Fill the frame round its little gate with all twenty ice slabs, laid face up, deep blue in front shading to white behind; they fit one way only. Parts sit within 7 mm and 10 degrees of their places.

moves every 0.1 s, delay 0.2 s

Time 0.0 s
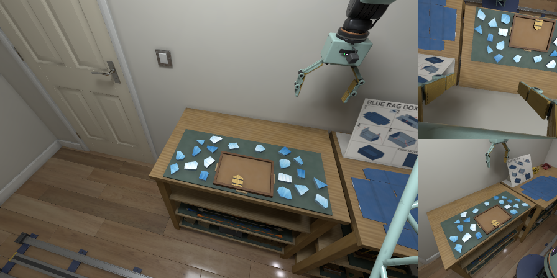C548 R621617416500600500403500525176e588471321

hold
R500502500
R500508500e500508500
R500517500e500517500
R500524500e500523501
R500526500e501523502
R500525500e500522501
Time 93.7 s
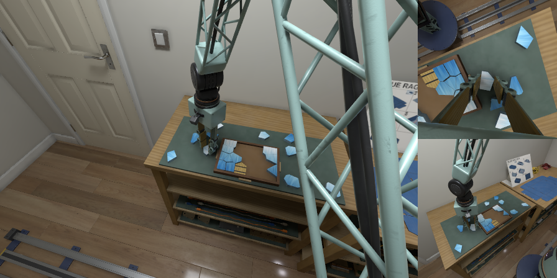C548 R501658384500600500429500570041e522474323

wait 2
R500488500
R501477500500499500500
R506471500500492500500
R511477501500483500500
R518487501499473500500
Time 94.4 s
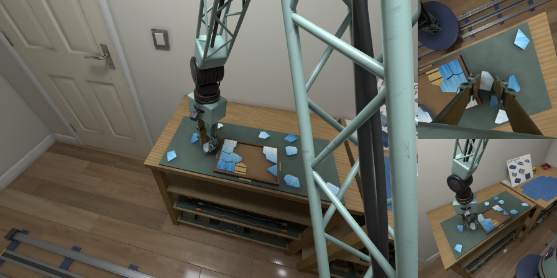C548 R502650384500600500426500567041e524470318

R524495502500467500500
R526501502500463500500
R526500501500463499500
R526500502500463499500
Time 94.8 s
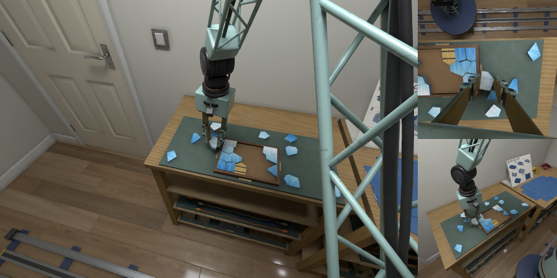C548 R510647384499600500404499527041e531467317

R526500502500463499500
R526501501500462499500
R526501501501463499500
R526503501501463499500
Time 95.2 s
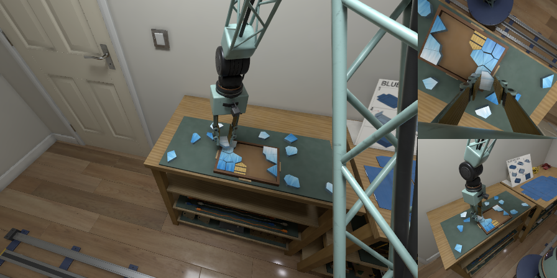C548 R521647385499600500404499473041e537467318

R526504501500463499500
R525505502500463499500
R525504502500463499500
R525503501501463499500
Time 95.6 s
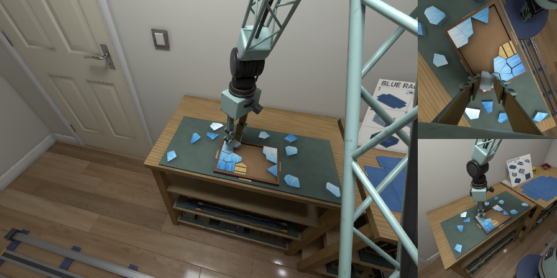C548 R532648385499600500432499427041e543467319

R523503501501467499500
R517501501500476499500
R510502500500486498500
R503503500
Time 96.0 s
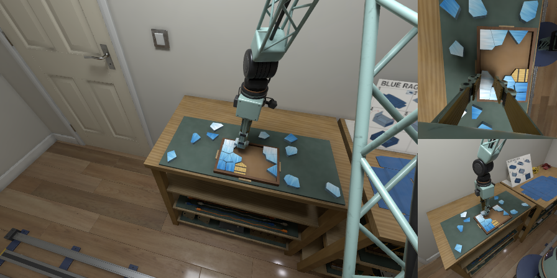C548 R541650386499600500472500404041e548467320

R500503500
hold
hold
R500500500
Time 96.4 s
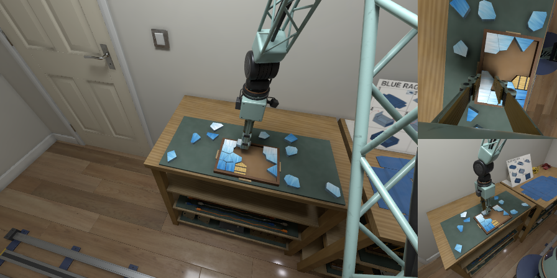C548 R542650386500600500476500403041e548468321

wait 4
R500502500
R500504500
R500510500
R500513500
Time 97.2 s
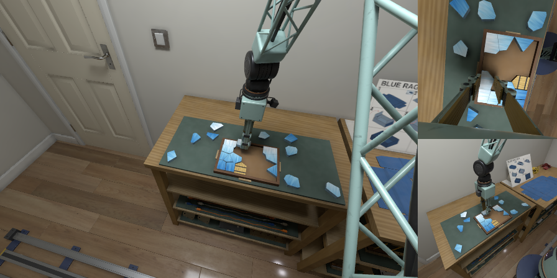C548 R542651386500600500476500403041e548468321

R499512502
R498505503
hold
hold
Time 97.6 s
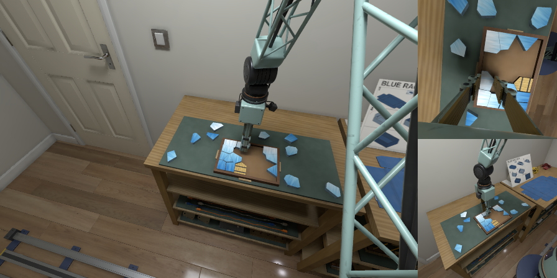C548 R542656386500600500476500403041e547471325

hold
R500500500500500500510
R500500500500500500505
hold
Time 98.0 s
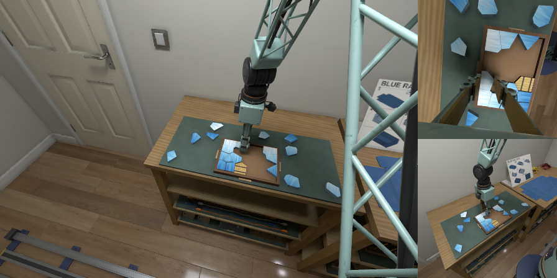C548 R542656387500600500476500403041e547471325

hold
hold
hold
R500496500
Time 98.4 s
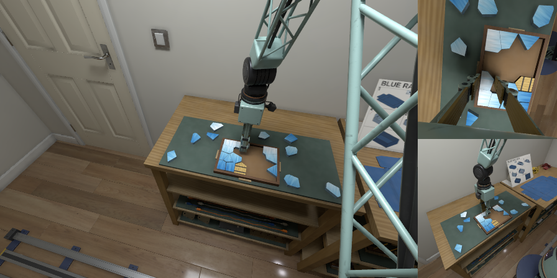C548 R542656387500600500476500403046e547471325

R500489500
R498482502500504500515
R495479506500511500500
R490483512500520500500
R485492517499530500500
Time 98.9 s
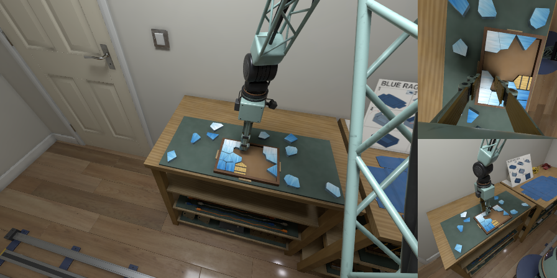C548 R541650387500600500472501404046e547468320

R482499521499536500500
R482501522500539500500
R481500521501539501500
R481500522501539501500
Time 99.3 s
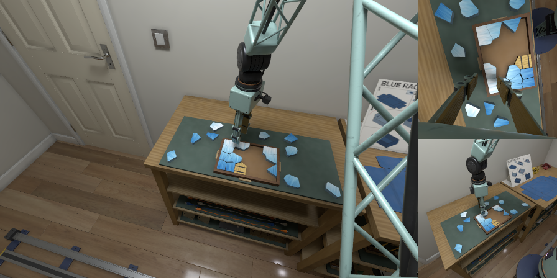C548 R535647394501600499433500425061e543470323

R481501522501539501500
R481501522501539500500
R481502521501539500500
R481504522501539501500
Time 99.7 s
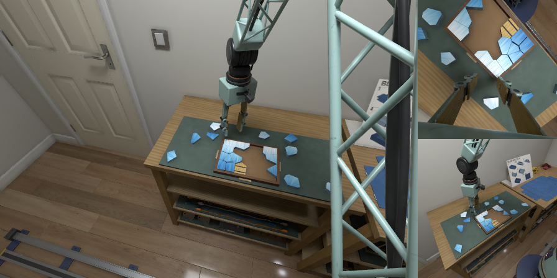C548 R527647404500600499403500474061e539474328

R481504522501539501500
R481504522501538501500
R481504521501538500500
R482503521501538500500
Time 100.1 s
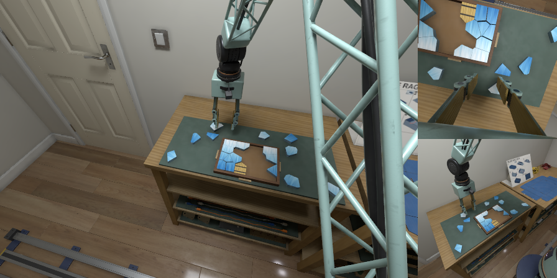C548 R519648413500600499405501531061e534480334

R483502520501535500500
R488502515501525501500
R492501508502515501500
R497500503502507501500
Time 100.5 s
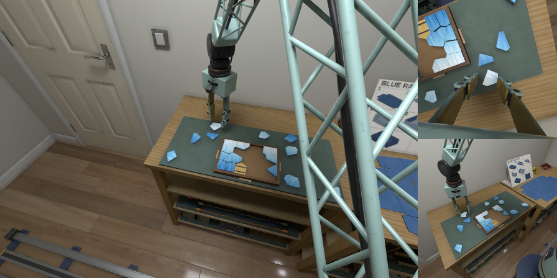C548 R512649421501600499433502574061e530485338

R499499501
hold
hold
R500500500500500500500
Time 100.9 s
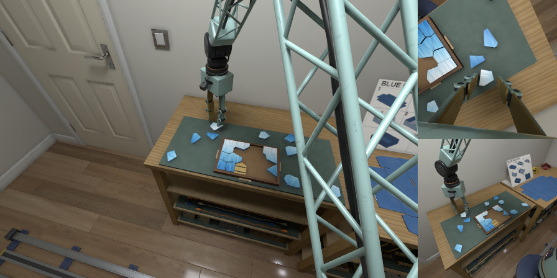C548 R511649423500600500440500580061e530485338

hold
hold
R501510499
R501519499
R501522500
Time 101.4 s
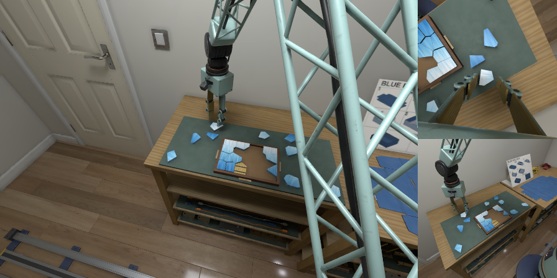C548 R511650423500600500440500580061e530485339

R500515500
R500508500
hold
hold
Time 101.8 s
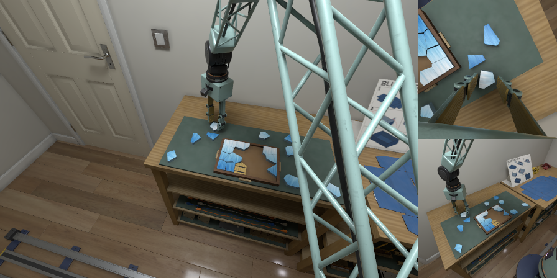C548 R511657423500600500440500580061e529489342

R500499500500500500483
hold
hold
hold
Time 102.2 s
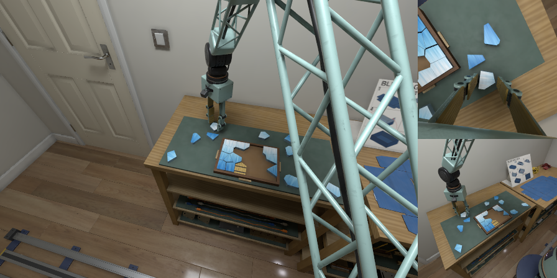C548 R511658423500600500440500580061e530489342

hold
hold
hold
R500500500500500500493
R500500500500500500504
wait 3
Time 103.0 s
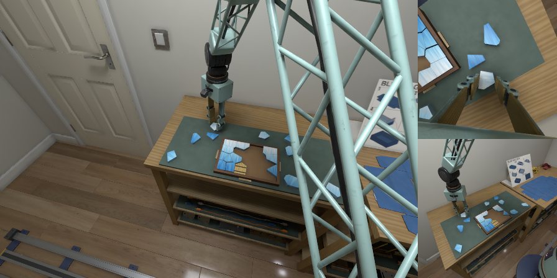C548 R511658423500600500440500580050e529489342

hold
R500489501
R500477500500499500500
R505471495500493500500
R510477490500485500500
R518486484499475500500
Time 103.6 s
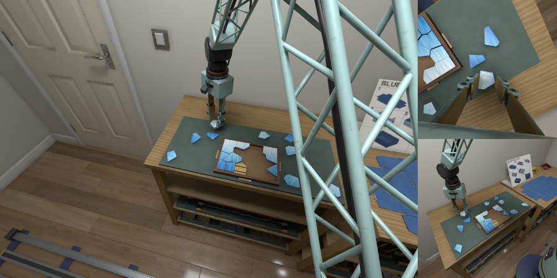C548 R512650422500600500437500578050e531484338

R524494479499467500500
R527500476499462500500
R528500475499461500500
R527500475499461499500
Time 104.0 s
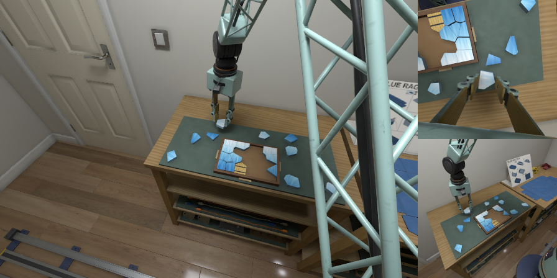C548 R521647414499600501410499543050e536478332

R527500475499462499500
R526500476499463499500
R526501476499463499500
R526503476499463498500
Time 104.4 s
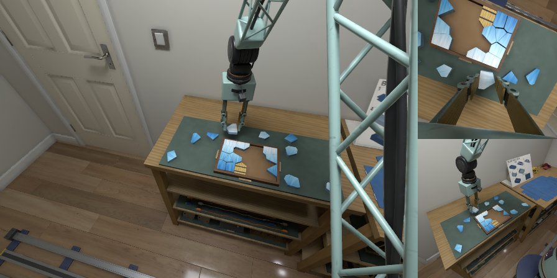C548 R532647404499600501401499488050e543472327

R527503476499462498500
R527503476499462499500
R526504476499463499500
R526504476499463499500
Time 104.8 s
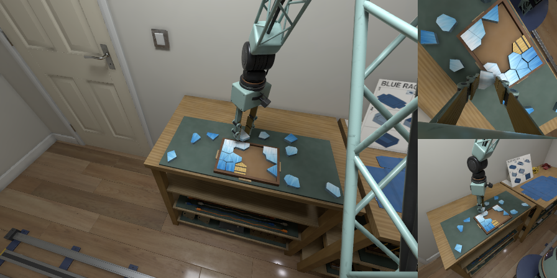C548 R543648393499600501422500437050e549469322

R526504476499463499500
R523502479499467499500
R516501485499477499500
R509501492499487499500
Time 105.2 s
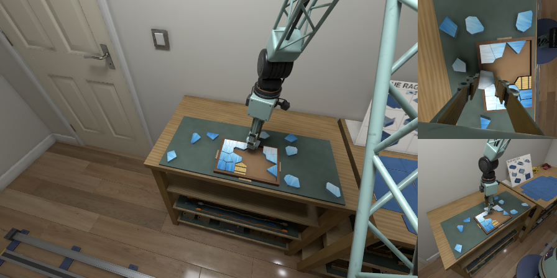C548 R553650384499600501464500407050e555466319

R504503497499494499500
R501503499
hold
hold
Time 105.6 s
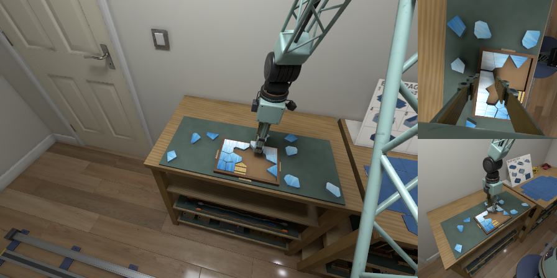C548 R556650382500600500476500403050e556466319

hold
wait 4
R500502500
R500504500
R500510500
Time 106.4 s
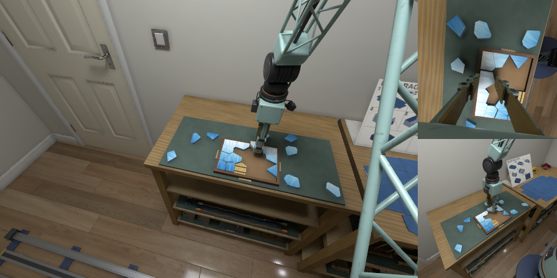C548 R556651382500600500476500403050e556466319

R500513500
R500512501
R501506502
hold
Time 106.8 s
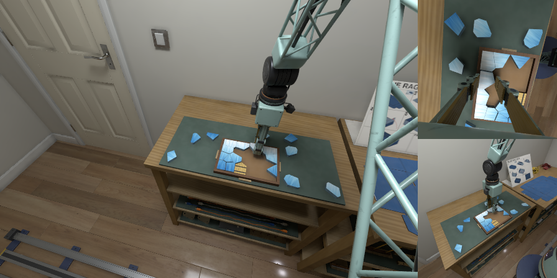C548 R556655382500600500476500403050e556469322

hold
hold
R500500500500500500510
R500500500500500500505
hold
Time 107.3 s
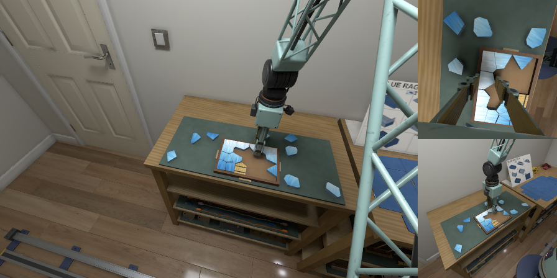C548 R556656382500600500476500403050e556469323

hold
R500496500
R500489500
R504482497500504500504
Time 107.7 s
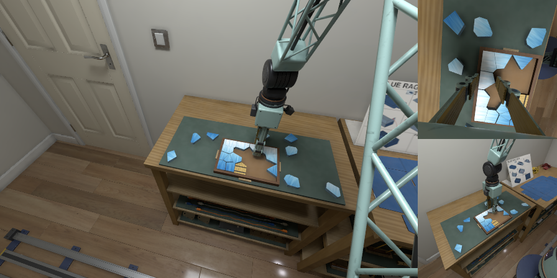C548 R556655382500600500476500403055e556469322

R512479491500509500500
R526483480500519500500
R542491468500530500500
R553498460499537500500
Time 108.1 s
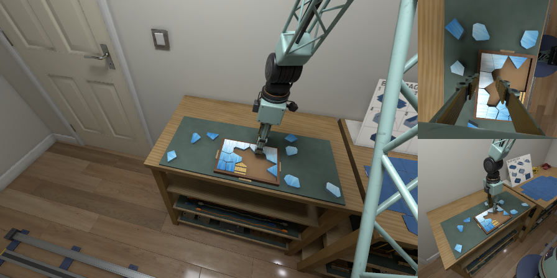C548 R561647378500600501462501407059e559463314

R557500457499540500500
R558501456499542499500
R559502456498542499500
R558504456498541499500
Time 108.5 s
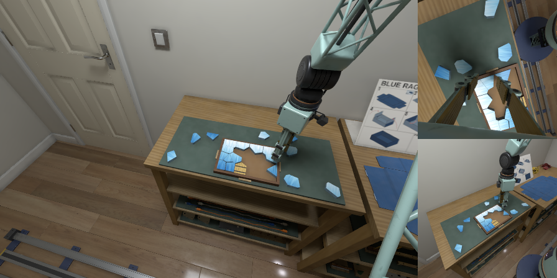C548 R581647363499600501423500436059e573459305

R557505457498541498500
R553505459498538497500
R548504463497535498500
R540503469497529498500
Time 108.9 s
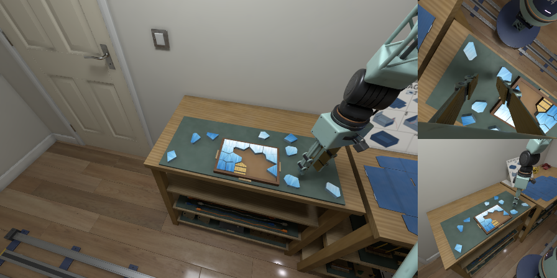C548 R605648345498600502400498491059e589457297

R527502479497519497500
R515502488498510497500
R506501495498504497500
hold
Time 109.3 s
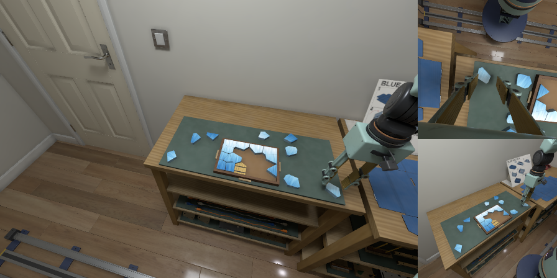C548 R619649334498600501404498527059e596457292

hold
hold
hold
R500500500500500500500
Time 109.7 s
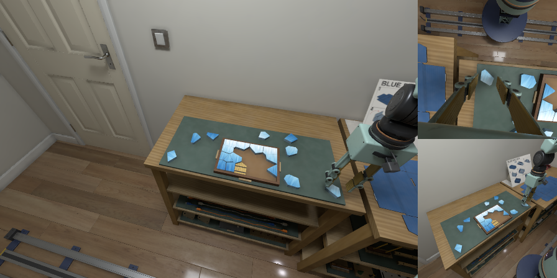C548 R620650333500600500404500529059e596457293

hold
hold
hold
R500509500
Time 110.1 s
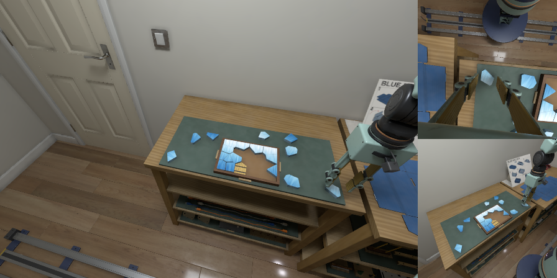C548 R620650333500600500404500529059e596457293

R499518500
R499521500
R500515500
R500508500
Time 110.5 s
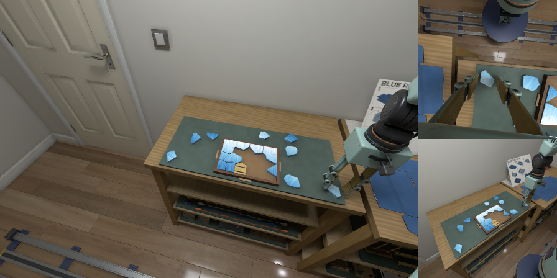C548 R620655333500600500404500529059e599460298

hold
hold
R500500500500500500482
hold
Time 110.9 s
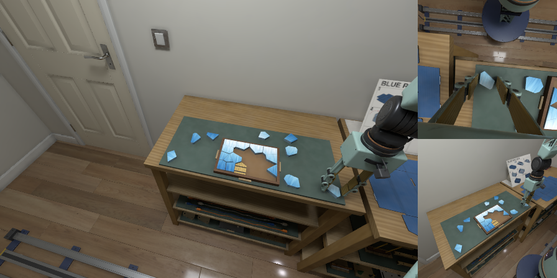C548 R620657333500600500404500529059e600461300

hold
hold
hold
hold
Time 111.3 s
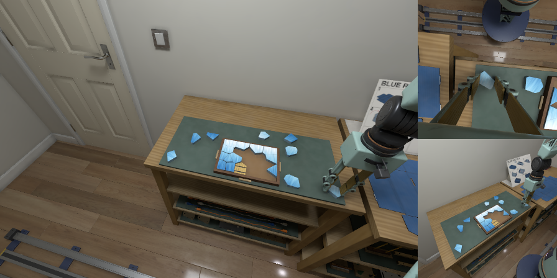C548 R620657333500600500404500529047e600462300

R500500500500500500493
R500500500500500500504
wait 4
R500488500
R499477501
R491471504500499500500
R480477511500498500500
R463487519499497500500
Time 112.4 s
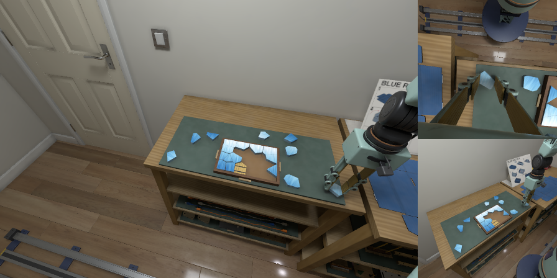C547 R620651334500600500404500529047e595457293

R450495527500495500500
R443501531500494501500
R441501530501494503500
R439501531501495504500
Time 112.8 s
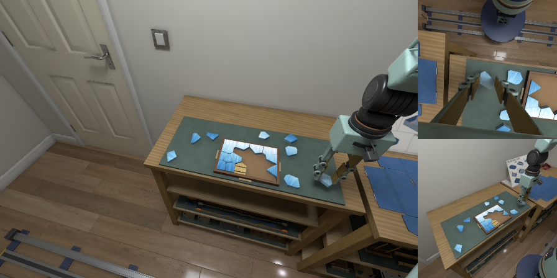C548 R601646344503600499403503523047e581455297

R439501531501495504500
R437502532501494503500
R436504533501494503500
R435505533501494503500
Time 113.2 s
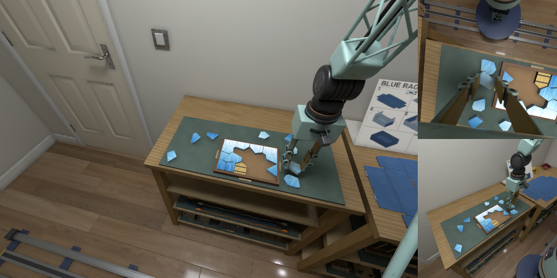C548 R579646355503600499401503516047e566457304

R435506533501494504500
R438506532502494504500
R445505529501495504500
R458503521501496504500
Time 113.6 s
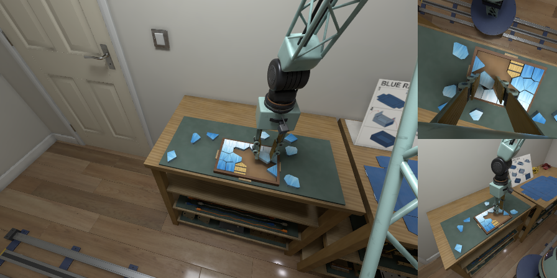C548 R552648369503600499400503508047e550462312

R472502514
R485502507502499503500
R495504503
R500504501
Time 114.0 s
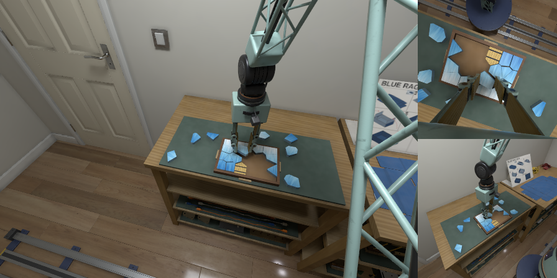C548 R536649377502600499400502503047e544465316

hold
hold
hold
hold
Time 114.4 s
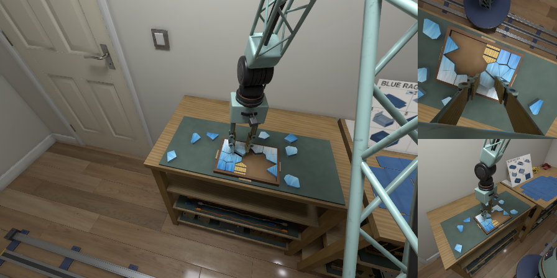C548 R536650377500600500400500503047e544465316

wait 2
R500502500
R500504499
R500508499
R499509500
R498508501
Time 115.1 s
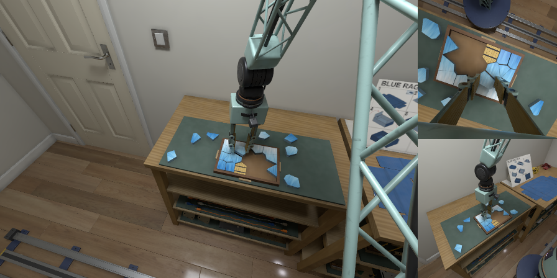C548 R536653377500600500400500503047e544466318

R498504501
hold
hold
hold
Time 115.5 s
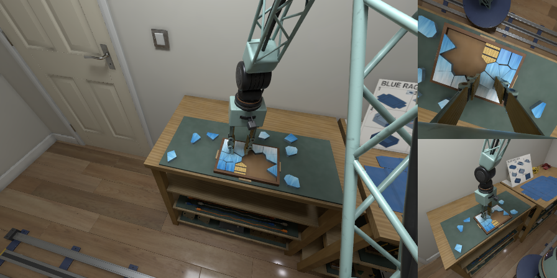C548 R535654377500600500400500503047e543467319

R500500500500500500510
R500500500500500500506
hold
hold
R500496500
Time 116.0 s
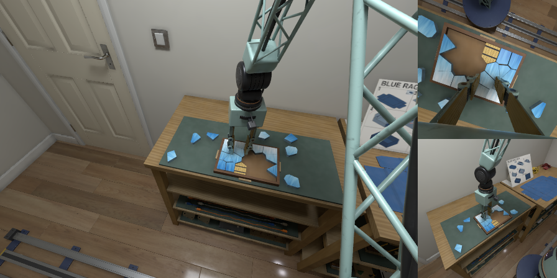C548 R535654377500600500400500503054e543467319

R500489500
R503483503500498500510
R510482508499495500500
R522488518499489500500
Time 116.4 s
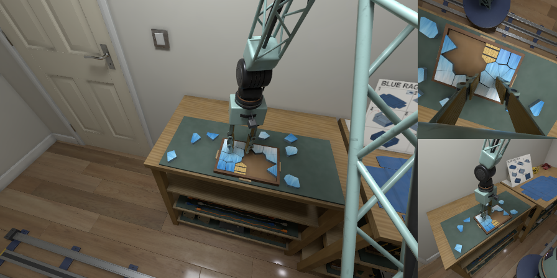C548 R536650378500600501400500502053e544465316

R534495529500483500500
R543501536500478500500
R547504539500476500500
R546505538500477499500
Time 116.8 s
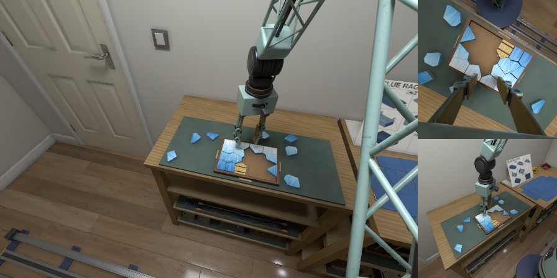C548 R548647388499600500402499479063e552467320

R541506534501480499500
R532505527502484498500
R521503517502490498500
R511501509502495498500
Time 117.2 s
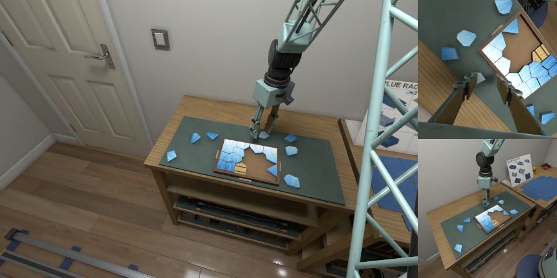C548 R565649402498600498413498451063e562474328

R504501504
hold
R500500500501500499500
hold
